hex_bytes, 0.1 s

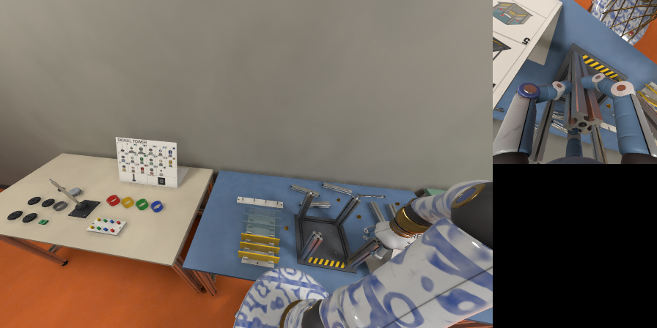R 473 642 243, -2 100 0, -99 -2 15, 18, tips 0 -12 142, 18 7 144, -18 7 144. Base. Camera 854, 0 67 74, 100 0 0

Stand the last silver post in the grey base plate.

8017FD845800800800FAB800800800800800800800800800800800800
